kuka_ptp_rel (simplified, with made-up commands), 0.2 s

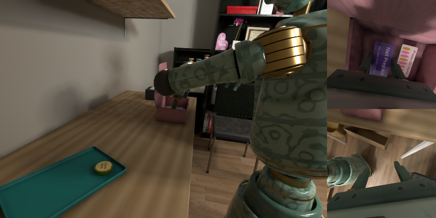R joints 85 89 -77 132 117 -71 -1, 409 -295 909, 23 41 -88, 87 -50 -1, 70. L joints 80 19 -79 93 97 -122 145, 541 78 813, 21 14 -97, 53 -85 -1, 49. Torso joints 235. Base. Camera -10 732 1109, 65 -68 -34, -71 -70 5

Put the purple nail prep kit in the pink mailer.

R: PTP_REL {A1 0.02, A2 0.02, A3 0.01, A4 0.08, A5 -0.03, A6 -0.01, A7 0.08}
L: PTP_REL {A1 -2.63, A2 -0.41, A3 -0.36, A4 -1.62, A5 -4.35, A6 2.93, A7 -2.37}
L: GRIP(45.6)
